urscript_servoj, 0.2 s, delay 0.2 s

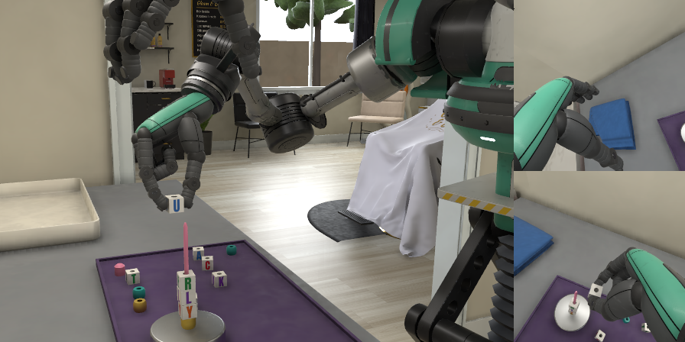R joints 35 50 -27 121 46 -77 60, 505 -170 179, 7 38 -92, 99 -17 0, 5, tips 15 33 124, 16 61 125, 6 45 63, -10 42 56, -22 42 51. L joints 83 7 -49 85 36 -107 50, 554 -12 335, 0 0 -100, -100 0 0, 96, tips 15 12 123, 21 -106 124, 4 -106 125, -13 -107 122, -28 -104 102. Torso joints 305. Camera 742 387 337, -52 -83 -20, -85 53 0
servoj([0.6195, 0.8708, -0.4654, 2.1103, 0.8061, -1.3487, 1.0522]) # right
rq_move(242) # right
set_thumb([0.015, 0.033, 0.124]) # right
set_index([0.016, 0.061, 0.125]) # right
set_middle([0.006, 0.045, 0.063]) # right
set_ring([-0.010, 0.042, 0.056]) # right
set_little([-0.022, 0.042, 0.051]) # right
servoj([1.4425, 0.1283, -0.8554, 1.4781, 0.6345, -1.8761, 0.8733]) # left
rq_move(0) # left
set_thumb([0.015, 0.012, 0.123]) # left
set_index([0.021, -0.106, 0.124]) # left
set_middle([0.004, -0.106, 0.125]) # left
set_ring([-0.013, -0.107, 0.122]) # left
set_little([-0.028, -0.104, 0.102]) # left
set_torso([0.305])

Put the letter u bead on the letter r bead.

servoj([0.6802, 0.7856, -0.5333, 2.1001, 0.7314, -1.4072, 1.1044]) # right
rq_move(255) # right
set_thumb([0.016, 0.045, 0.121]) # right
set_index([0.017, 0.051, 0.122]) # right
set_ring([-0.010, 0.043, 0.056]) # right
